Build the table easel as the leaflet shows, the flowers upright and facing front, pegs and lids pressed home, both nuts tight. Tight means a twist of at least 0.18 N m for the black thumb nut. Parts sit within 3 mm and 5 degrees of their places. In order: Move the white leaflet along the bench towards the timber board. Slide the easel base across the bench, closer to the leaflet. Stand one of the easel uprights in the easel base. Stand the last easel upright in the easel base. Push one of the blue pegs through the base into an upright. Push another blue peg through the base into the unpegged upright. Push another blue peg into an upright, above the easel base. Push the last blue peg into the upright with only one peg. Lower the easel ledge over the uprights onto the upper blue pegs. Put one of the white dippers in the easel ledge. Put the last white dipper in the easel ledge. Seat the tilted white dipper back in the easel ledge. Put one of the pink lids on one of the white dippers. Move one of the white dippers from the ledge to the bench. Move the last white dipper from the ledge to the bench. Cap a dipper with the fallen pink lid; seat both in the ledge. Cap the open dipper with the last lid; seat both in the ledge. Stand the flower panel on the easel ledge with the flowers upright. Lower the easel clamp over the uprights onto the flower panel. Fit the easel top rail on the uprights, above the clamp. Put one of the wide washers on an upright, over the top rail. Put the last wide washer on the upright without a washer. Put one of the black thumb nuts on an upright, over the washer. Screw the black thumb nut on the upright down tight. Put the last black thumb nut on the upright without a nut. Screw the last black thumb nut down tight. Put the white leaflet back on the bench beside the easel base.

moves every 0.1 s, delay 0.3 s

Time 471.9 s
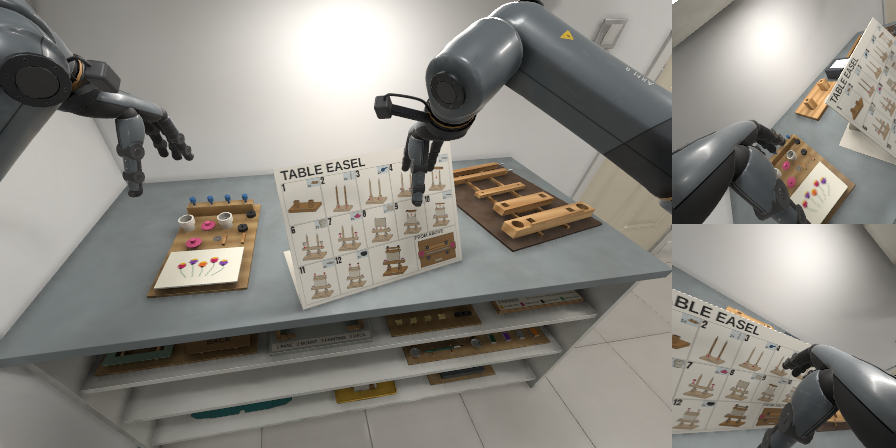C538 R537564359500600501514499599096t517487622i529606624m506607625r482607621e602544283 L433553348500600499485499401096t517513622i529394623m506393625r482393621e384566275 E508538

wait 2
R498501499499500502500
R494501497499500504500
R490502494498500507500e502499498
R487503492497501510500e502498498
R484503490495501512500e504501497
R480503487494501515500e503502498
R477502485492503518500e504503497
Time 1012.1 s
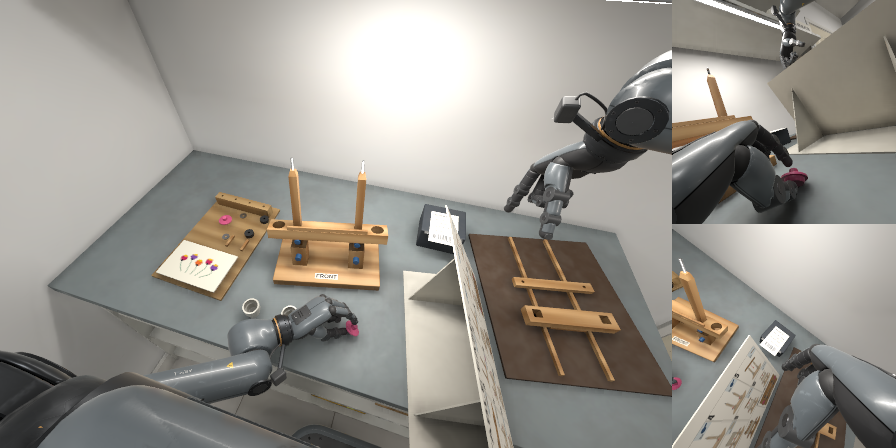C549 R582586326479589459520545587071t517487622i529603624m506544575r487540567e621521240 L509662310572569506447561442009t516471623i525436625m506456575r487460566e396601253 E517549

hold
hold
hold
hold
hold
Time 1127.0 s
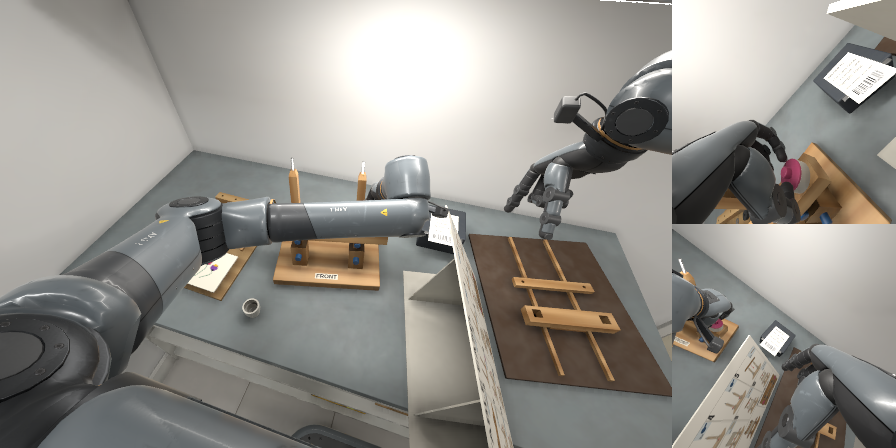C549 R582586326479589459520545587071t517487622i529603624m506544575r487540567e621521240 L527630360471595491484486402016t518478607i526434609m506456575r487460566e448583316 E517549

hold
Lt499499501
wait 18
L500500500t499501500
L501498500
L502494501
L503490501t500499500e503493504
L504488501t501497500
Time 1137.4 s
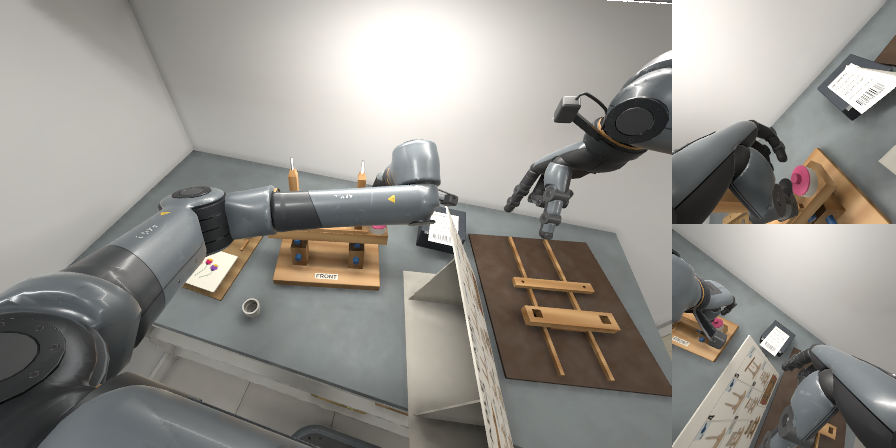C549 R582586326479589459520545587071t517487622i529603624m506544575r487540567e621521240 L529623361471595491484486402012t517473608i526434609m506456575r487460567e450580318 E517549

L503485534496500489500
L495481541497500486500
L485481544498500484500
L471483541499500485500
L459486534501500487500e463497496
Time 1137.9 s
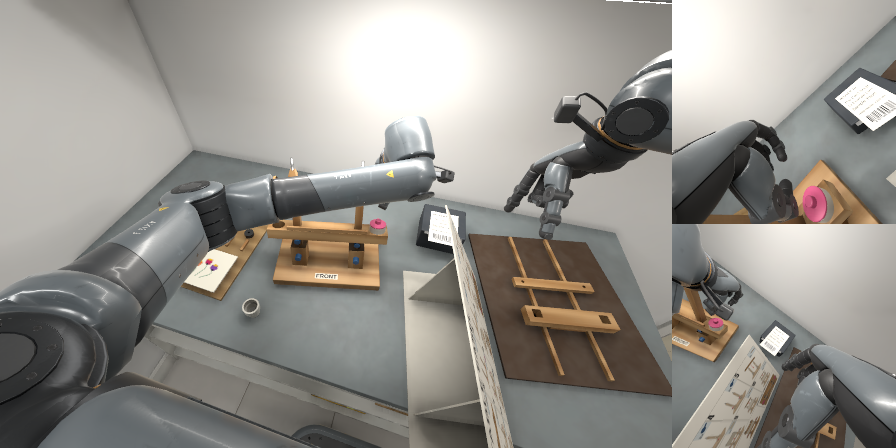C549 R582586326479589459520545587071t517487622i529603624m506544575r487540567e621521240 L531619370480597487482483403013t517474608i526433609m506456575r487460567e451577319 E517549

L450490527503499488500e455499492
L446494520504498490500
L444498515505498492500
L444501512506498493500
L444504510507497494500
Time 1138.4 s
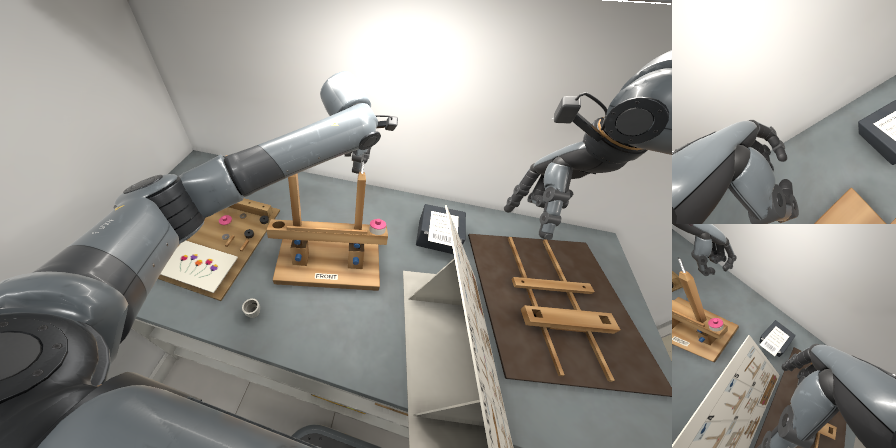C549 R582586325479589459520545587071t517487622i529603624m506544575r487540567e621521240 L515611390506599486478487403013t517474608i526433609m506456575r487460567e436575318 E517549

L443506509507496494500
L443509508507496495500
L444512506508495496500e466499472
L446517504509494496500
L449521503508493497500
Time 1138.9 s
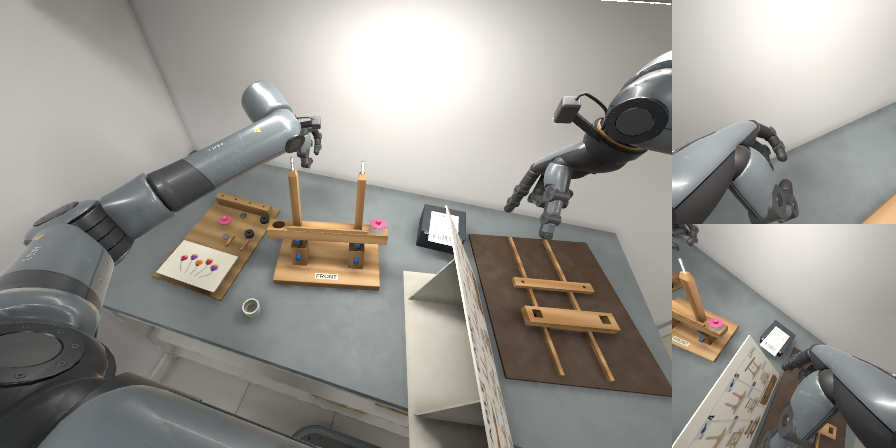C549 R582586326479589459520545587071t517487622i529603624m506544575r487540567e621521240 L485611398520598498483501401013t517474608i526433609m506456575r487460567e412578306 E517549

L451528502507490498500
L454533500506488499500
L459538496504486501500
L462541494501483503500
L464541491497481505500
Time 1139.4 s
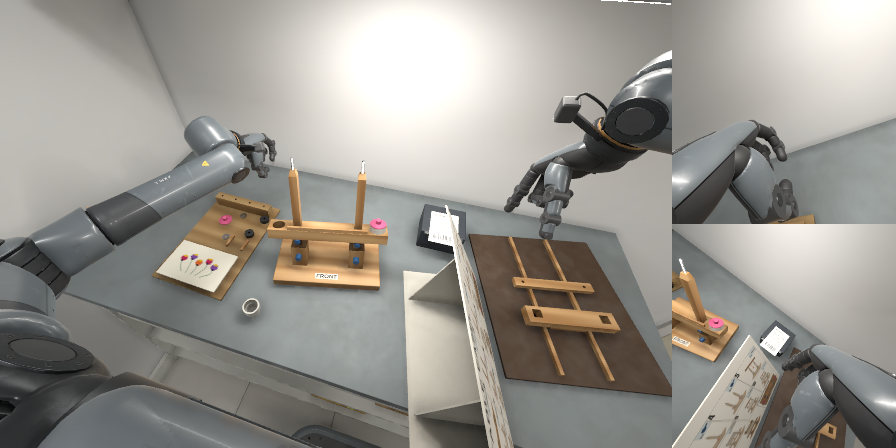C549 R582586326479589459520545587071t517487622i529603624m506544575r487540567e621521240 L455622402526595516497517402013t517474608i526433609m506456575r487460567e398580291 E517549

L464538489493481506500
L461534486490480506500
L460529485488481506500e502502501
L462523486487483505500e501498504
L466518488489486504500e502498505
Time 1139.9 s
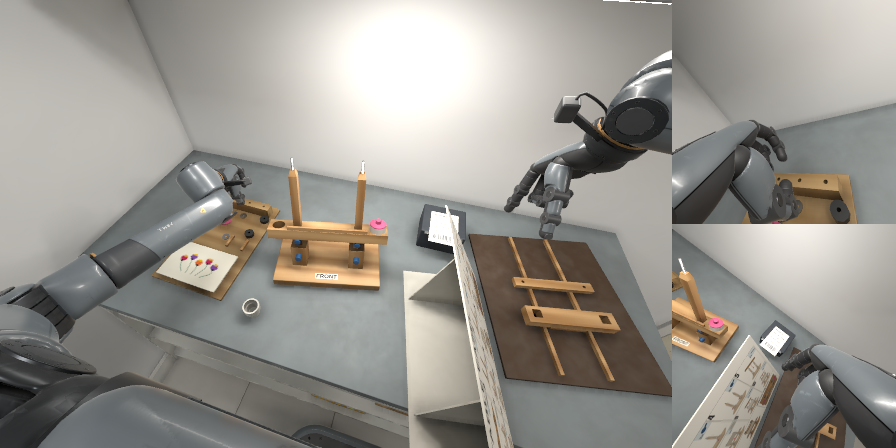C549 R582586326479589459520545587071t517487622i529603624m506544575r487540567e621521240 L433643398514597520526516405013t517474608i526433609m506456575r487460567e399591281 E517549

L476513491492490503500
L486507495495494502500
L494502498
L499500499499500501500
hold
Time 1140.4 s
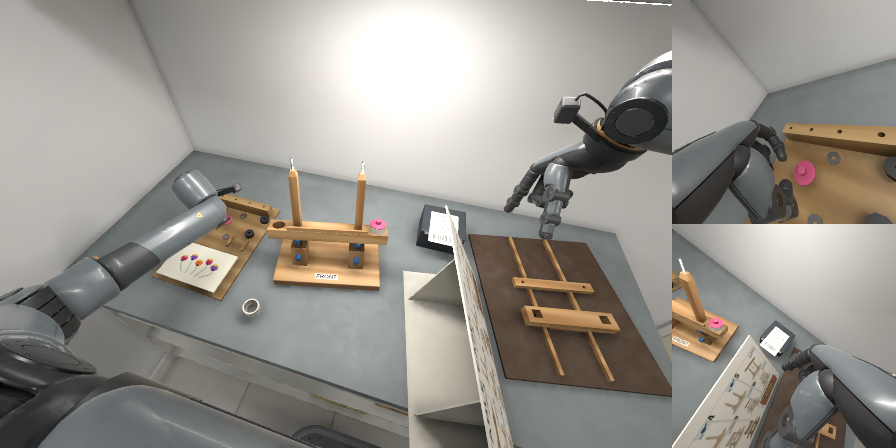C549 R582586326479589459520545587071t517487622i529603624m506544575r487540567e621521240 L414655391502600502552501415013t517474608i526433609m506456575r487460567e400592282 E517549

hold
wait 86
L501502502
L502504504
L504508507
L506512509
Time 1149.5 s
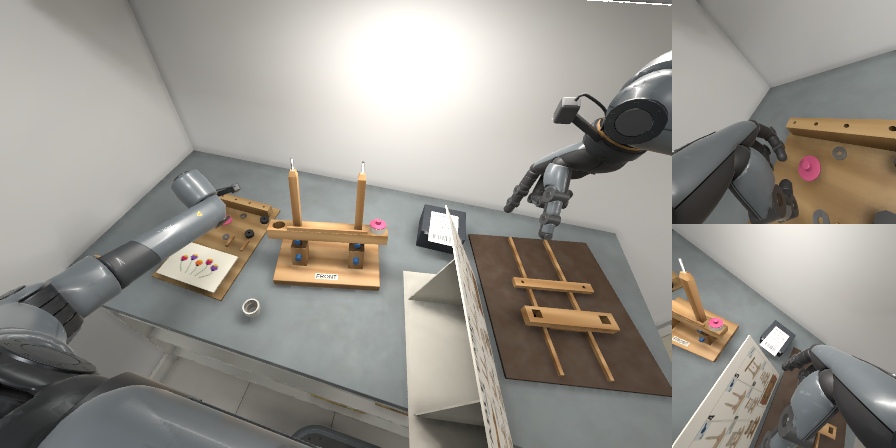C549 R582586326479589459520545587071t517487622i529603624m506544575r487540567e621521240 L412656390501600500554500416013t517474608i526433609m506456575r487460567e400592283 E517549

L506515509
L505516508
L503514504
L501511501500500500500
L500508499
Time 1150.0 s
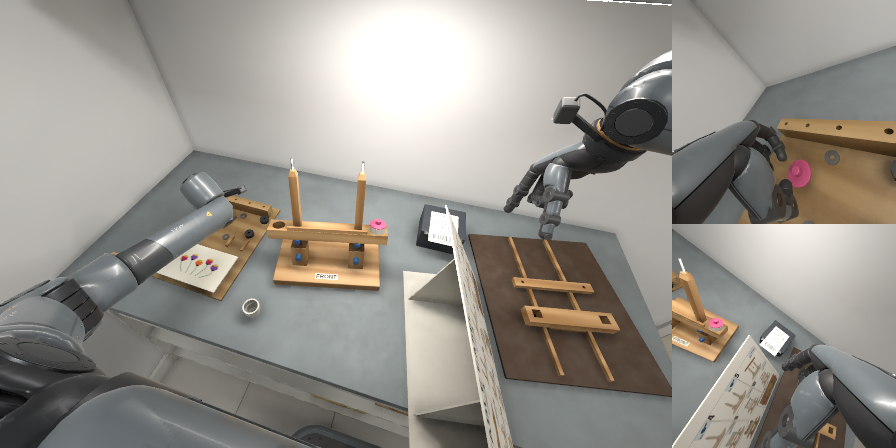C549 R582586326479589459520545587071t517487622i529603624m506544575r487540567e621521240 L415661394501600500554499416013t517474608i526433609m506456575r487460567e405594287 E517549

L500505500
hold
hold
hold
hold
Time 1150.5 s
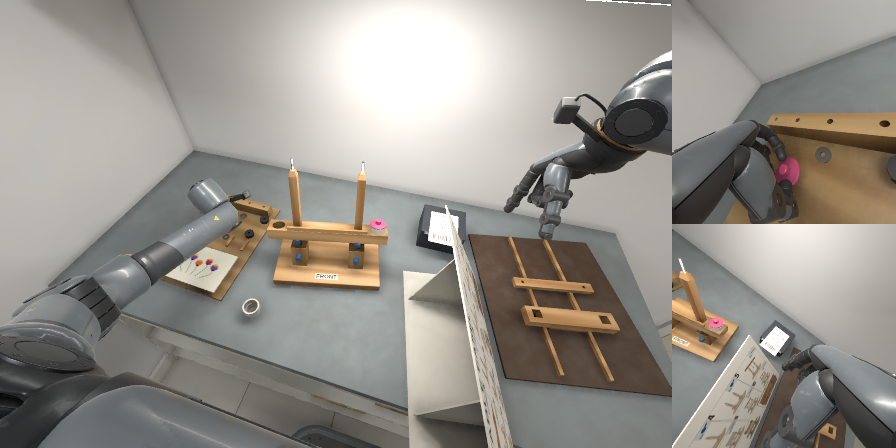C549 R582586326479589459520545587071t517487622i529603624m506544575r487540567e621521240 L416667395501600500554499416013t517474607i526433609m506456575r487460567e408596288 E517549

hold
hold
hold
hold
Li500499501
hold
Lt500501501
hold
hold
hold
hold
Lt499501500
Li500499500
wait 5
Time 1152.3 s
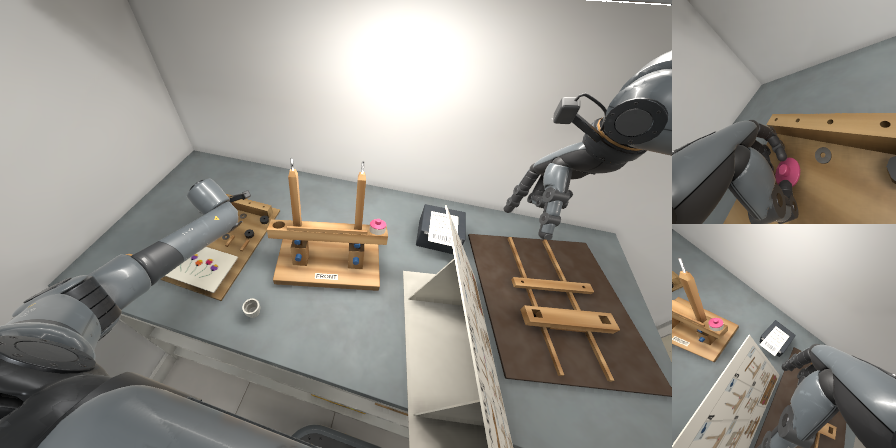C549 R582586326479589459520545587071t517487622i529603624m506544575r487540567e621521240 L415667395501600500554499416014t517475607i526433609m506456575r487460567e408596288 E517549

Lt500500501
hold
hold
Lt501500500
hold
hold
hold
Li500500501
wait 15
Li500500499
Li500500499
Li500501500
Lt499500500i500500501
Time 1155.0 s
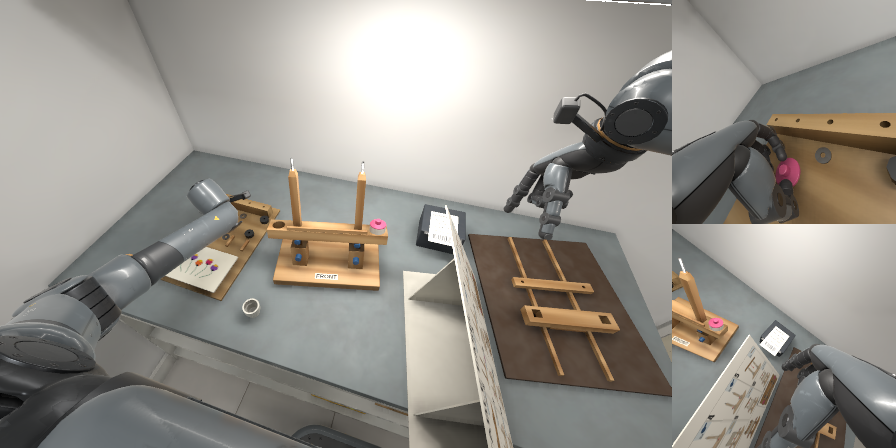C549 R582586326479589459520545587071t517487622i529603624m506544575r487540567e621521240 L415667395501600500554499416013t518475608i526433609m506456575r487460567e408596288 E517549

hold
hold
hold
hold
hold
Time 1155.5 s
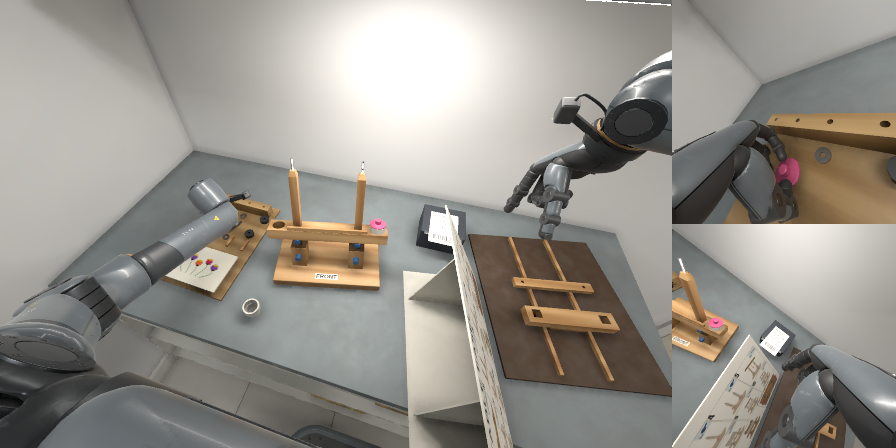C549 R582586326479589459520545587071t517487622i529603624m506544575r487540567e621521240 L415667395501600500554499416013t517474607i526433609m506456575r487460567e408596288 E517549

Li500499500
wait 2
Li500499501
Lt500501501
hold
Lt501501501
L499502500
Lt501497500i500503500
Lt500495500i500505500
hold
Li500505500
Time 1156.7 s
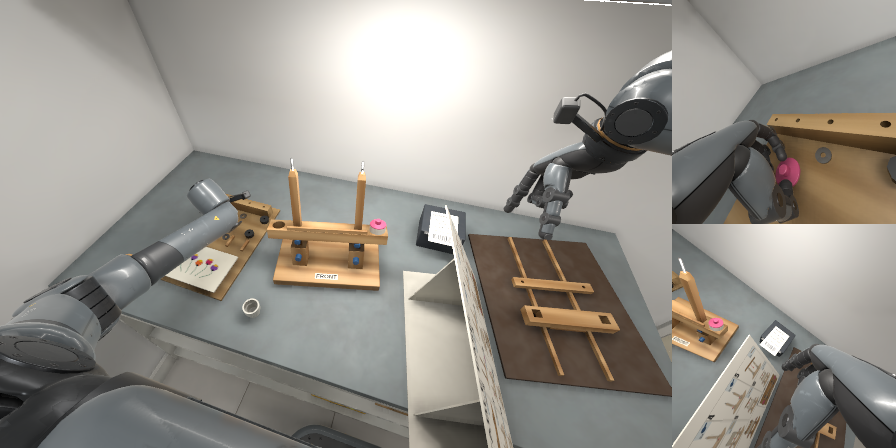C549 R582586326479589459520545587071t517487622i529603624m506544575r487540567e621521240 L415667395501600500554499416014t518475608i526433609m506456575r487460567e408596288 E517549

L500502499i500505500
Lt500499500i500505500
Lt500498500i500505500
Li500499500
Lt500497500
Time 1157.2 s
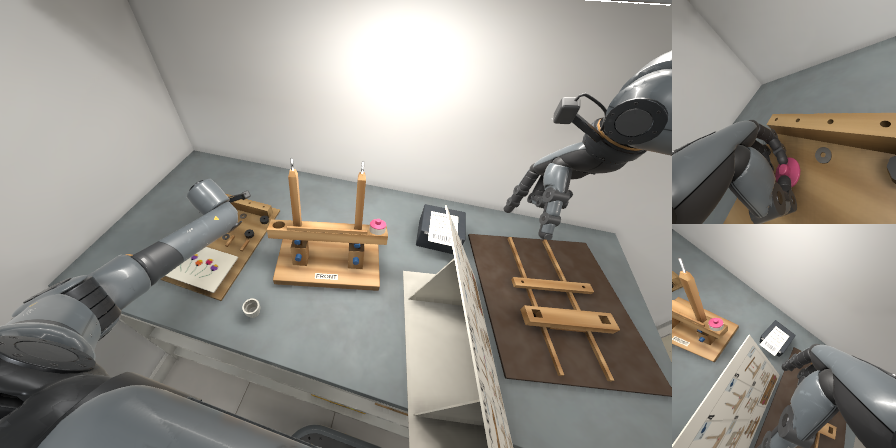C549 R582586326479589459520545587071t517487622i529603624m506544575r487540567e621521240 L415667395501600500554499416005t518469607i525440609m506456575r487460567e408596288 E517549

Lt499500500i500502499
Lt500499499i500506498m500500497r500500498
Lt500497499i499507498r500500497
Lm500500497
Lt501496499m500500497r500500497
Lt501495499m500500497r500500497
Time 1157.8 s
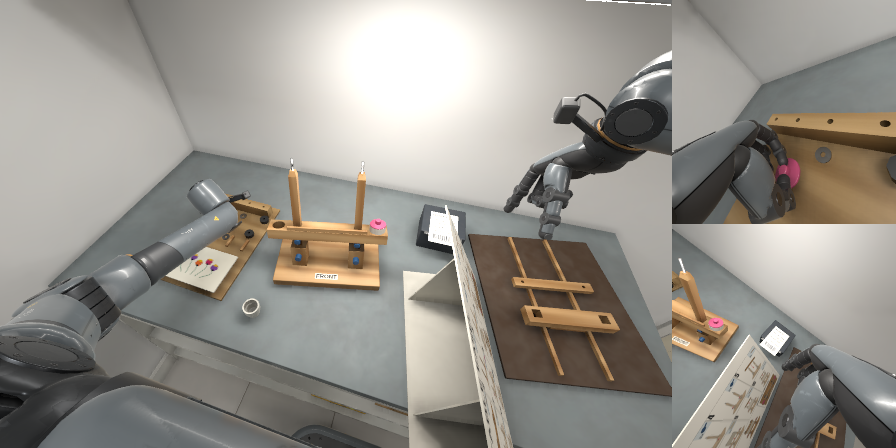C549 R582586326479589459520545587071t517487622i529603624m506544575r487540567e621521240 L415667395501600500554499416002t517468607i525443608m506456573r487460566e408596288 E517549

Lm500500497
Lm500500497r500500497
hold
Li500505498m500500497r500499497
hold
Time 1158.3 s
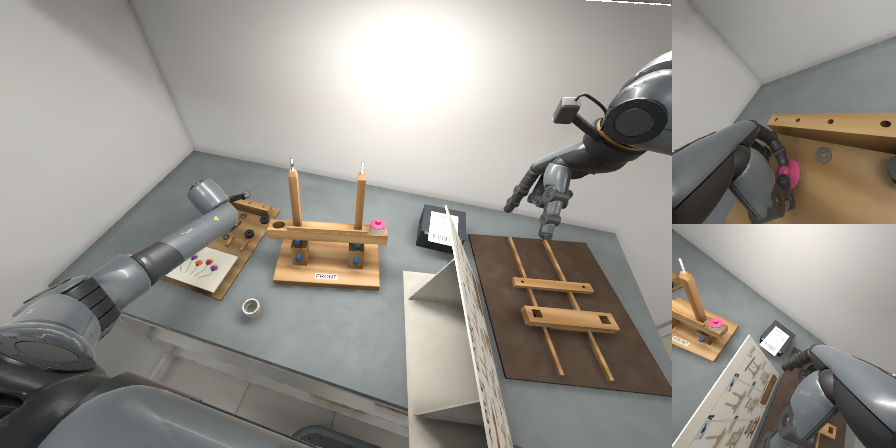C549 R582586326479589459520545587071t517487622i529603624m506544575r487540567e621521240 L415667395501600500554500416002t517468607i525443609m506456569r487460561e408596288 E517549

Lm500500497r500499498
L500501500
L500499500
L500492498m500499499r500499499
L500485496501501499500
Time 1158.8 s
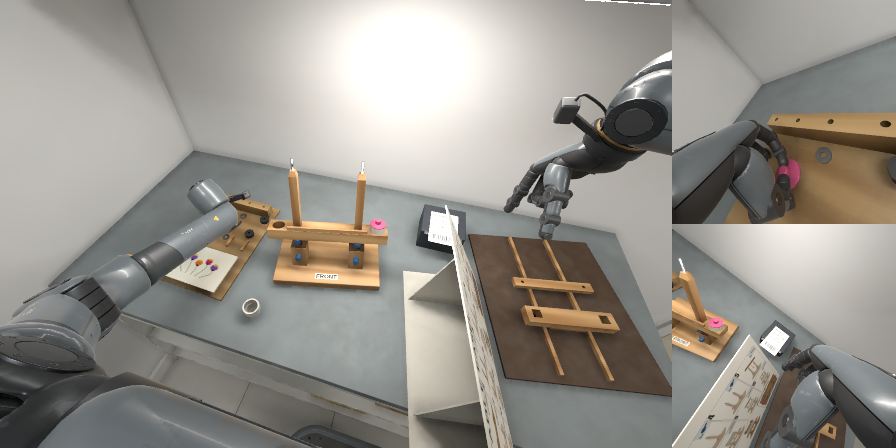C549 R582586326479589459520545587071t517487622i529603624m506544575r487540567e621521240 L415667395501600500554500416002t517468607i525443609m506456565r487458558e408596288 E517549

L500480489504504497500
L501478479506507495500e469489470
L502479466510510492500
L504482456513513490500
L508486450515512491500
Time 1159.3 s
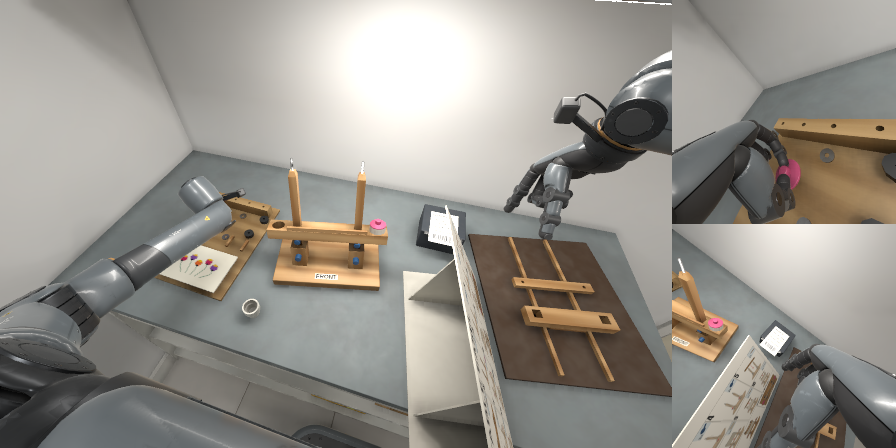C549 R582586325479589458520545587071t517487622i529603624m506544575r487540567e621521240 L415660391504600503550501414002t517467607i525443609m506455563r486457556e403595284 E517549

L512490447516510493500
L516496446515506496500
L520500447513500500500
L525502450510494504500
L531502453505490506500e541527448
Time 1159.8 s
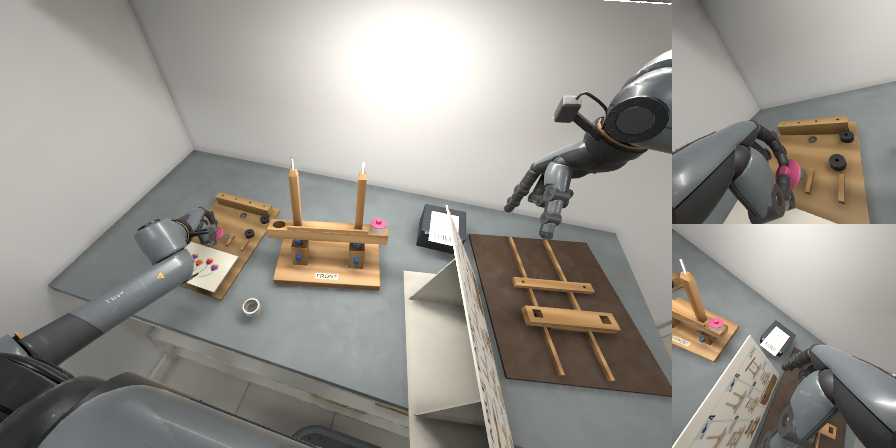C549 R582586326479589459520545587071t517487622i529603624m506544575r487540567e621521240 L420651367520594527534519408002t517467607i525443609m506455563r486457556e388590253 E517549

L535500455499488507500e534518465
L537499457493488508500
L534499460486489506500
L530501463481491504500
L524505469480494502500
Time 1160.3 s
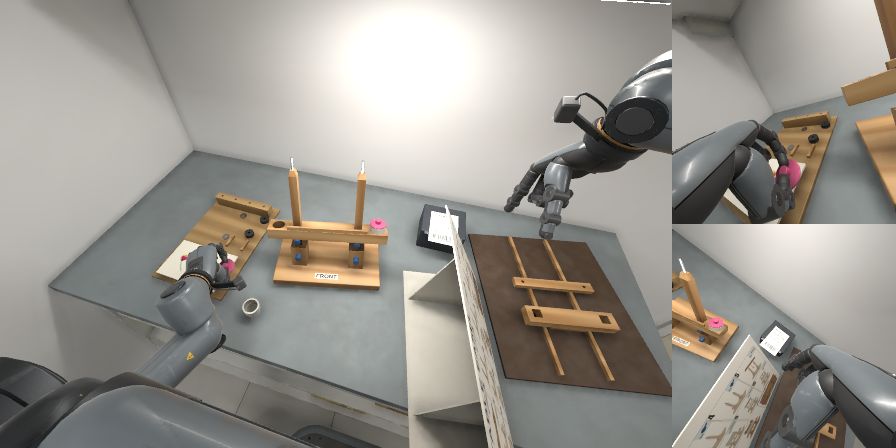C549 R582586326479589459520545587071t517487622i529603624m506544575r487540567e621521240 L435651341506593537545531416002t517467607i525443609m506455563r486457556e404604222 E517549

L517509475480496500500
L512510483484498499500
L508510489489499499500
L503509495494500499500
L501507498
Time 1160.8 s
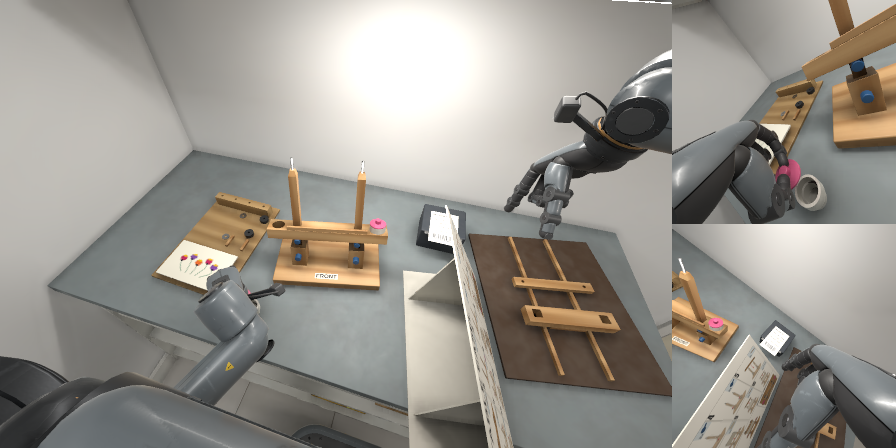C549 R582586326479589459520545587071t517487622i529603624m506544575r487540567e621521240 L447653323498600506554506416002t517467607i525443609m506455563r486457556e414610221 E517549

L500503500
L500501500
hold
hold
hold
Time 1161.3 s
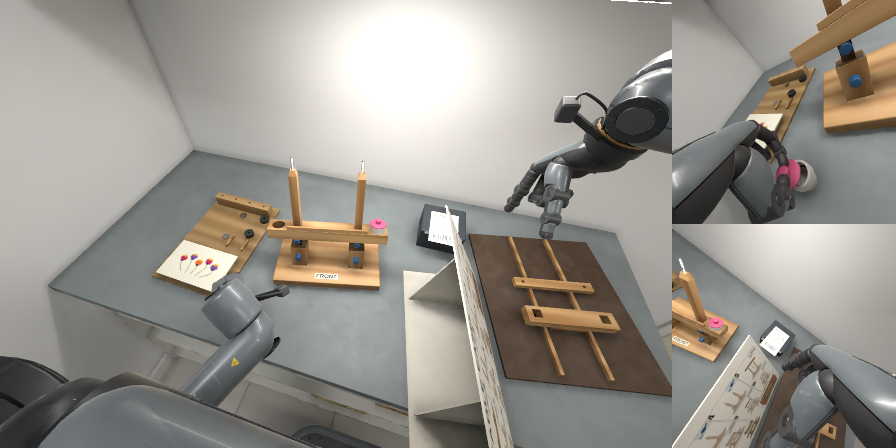C549 R582586326479589459520545587071t517487622i529603624m506544575r487540567e621521240 L448656320499600498554499416002t517467607i525443609m506455563r486457556e416612222 E517549

hold
hold
Lt501496499i499506497
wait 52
Lt502496499i499506496
hold
hold
hold
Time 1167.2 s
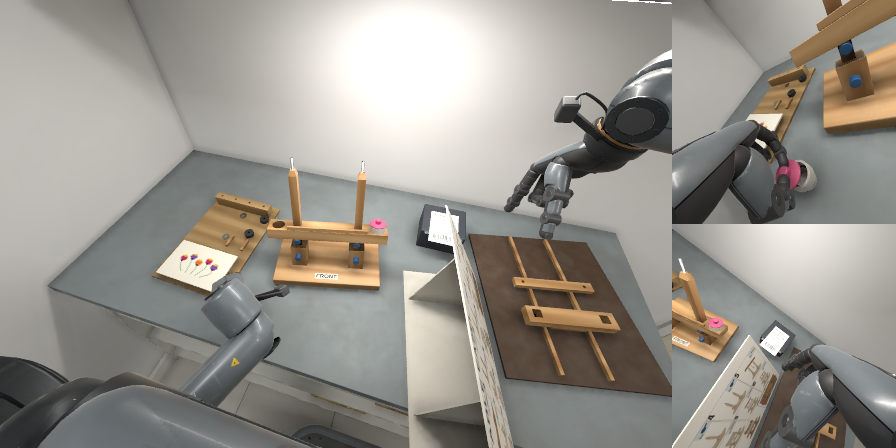C549 R582586326479589459520545587071t517487622i529603624m506544575r487540567e621521240 L448656320499600498554499416002t517468607i525443609m506455563r486457556e416612222 E517549

hold
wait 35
L501500500502500499500e497497499
L502500501504500498500
L502501501505500496500
L502502502506500495500
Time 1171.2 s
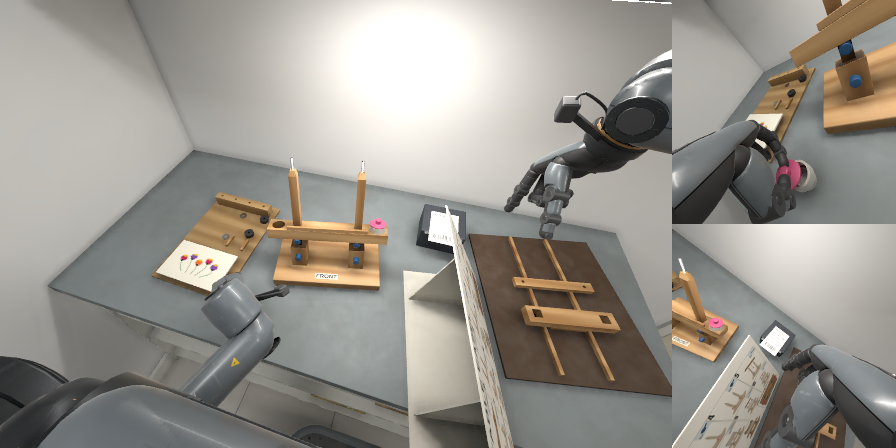C549 R582586326479589459520545587071t517487622i529603624m506544575r487540567e621521240 L448656320499600498554499416002t518468607i525443609m506455563r486457556e416612222 E517549

L502502502505500497500
L501503500
L500502500501500499500
hold
hold
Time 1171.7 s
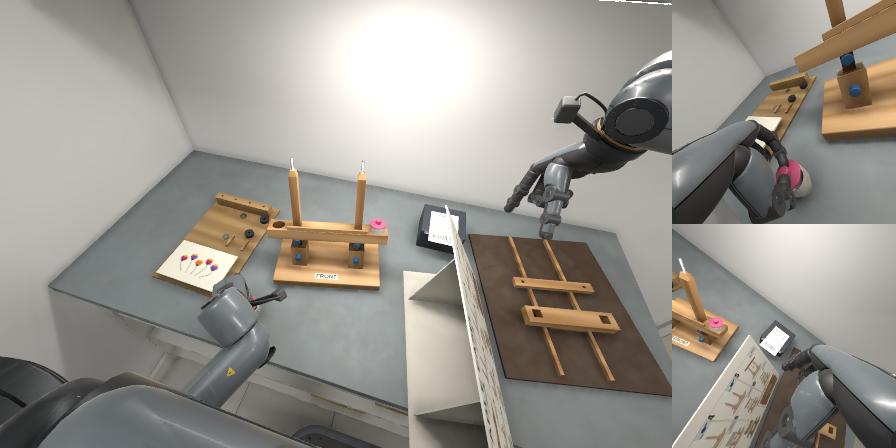C549 R582586326479589459520545587071t517487622i529603624m506544575r487540567e621521240 L450657322505600507554503416002t518468607i525443609m506455563r486457556e415610219 E517549

hold
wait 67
Lt500496499
hold
hold
hold
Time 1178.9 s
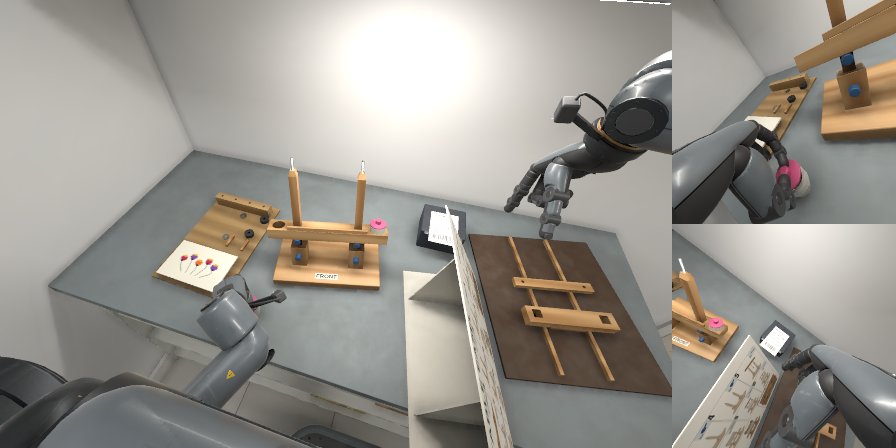C549 R582586326479589459520545587071t517487622i529603624m506544575r487540567e621521240 L450658322506599508554503416002t518468607i525443609m506455563r486457556e415609218 E517549

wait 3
L500501500
L500502500
L500503500
L500504500499500500500
L500504500
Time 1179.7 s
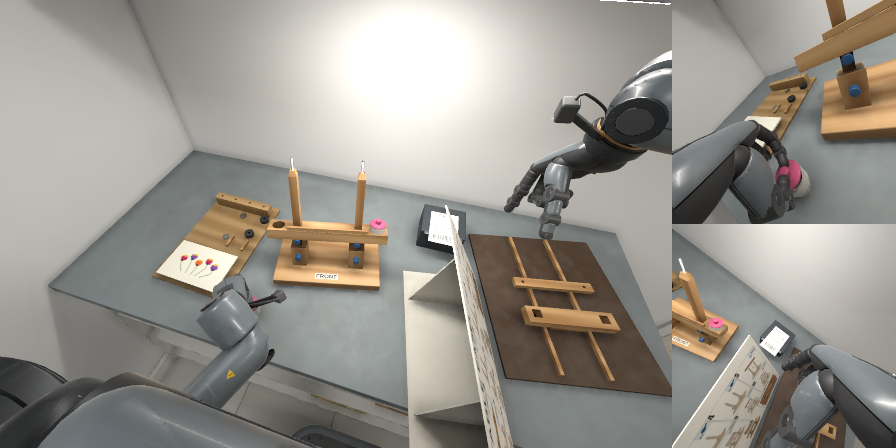C549 R582586326479589459520545587071t517487622i529603624m506544575r487540567e621521240 L450658322506599508554503416002t517468607i525443609m506455563r486457556e415609218 E517549

L500503500
L500502500
hold
hold
hold
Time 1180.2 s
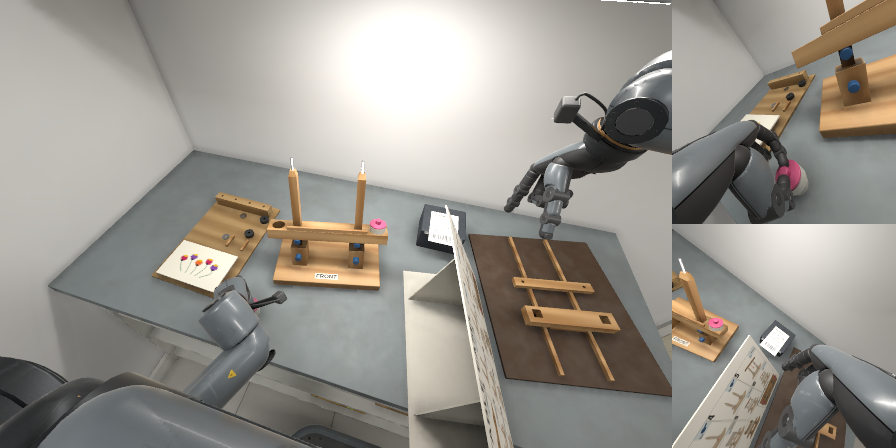C549 R582586326479589459520545587071t517487622i529603624m506544575r487540567e621521240 L450660322506600507554503416002t517468607i525443609m506455563r486457556e416610219 E517549

hold
hold
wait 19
Lt502496498
hold
hold
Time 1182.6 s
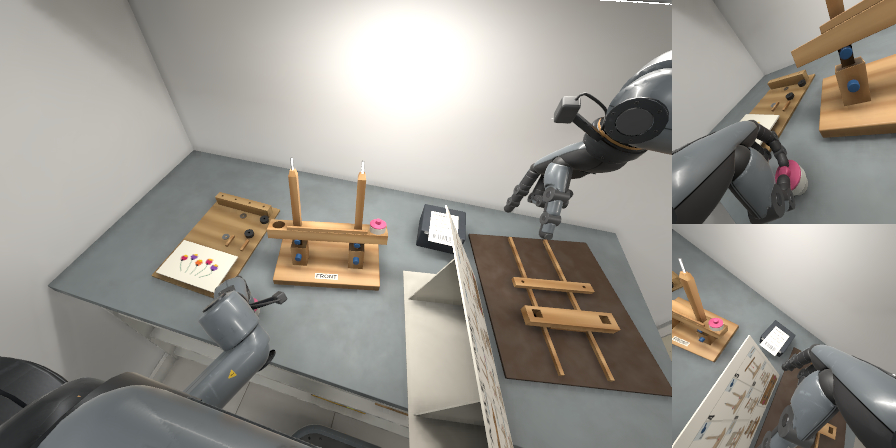C549 R582586326479589459520545587071t517487622i529603624m506544575r487540567e621521240 L450660322506600507554503416002t517468607i525443609m506455563r486457556e416610219 E517549

hold
hold
hold
hold
hold
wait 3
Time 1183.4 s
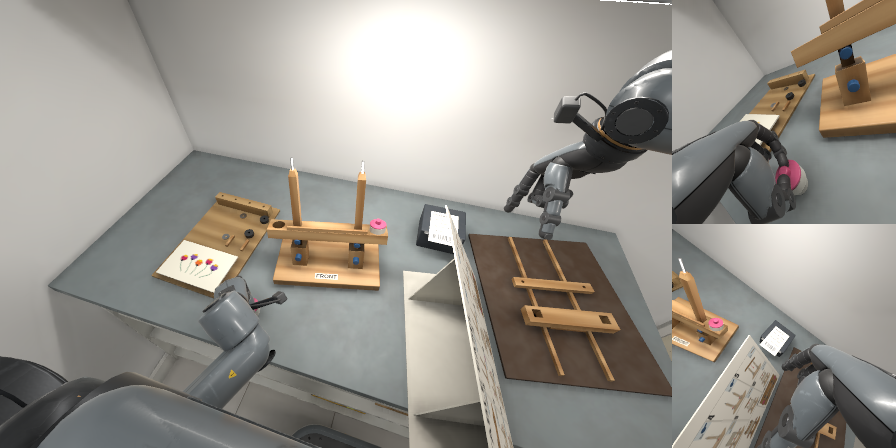C549 R582586326479589459520545587071t517487622i529603624m506544575r487540567e621521240 L450660322506600507554503416002t517468607i525444609m506455563r486457556e416610219 E517549

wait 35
L500501500
L500502500
L500503500
L500505499
L500507499
L500508499499500499500
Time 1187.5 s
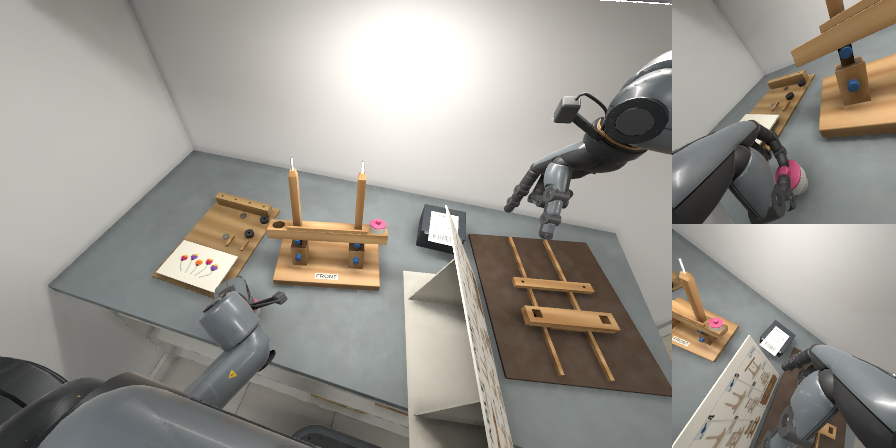C549 R582586326479589459520545587071t517487622i529603624m506544575r487540567e621521240 L450660322506600507554503416002t518468607i525444609m506455563r486457556e416610219 E517549

L500509500
L500510500
hold
Lt500495500i499504499
hold
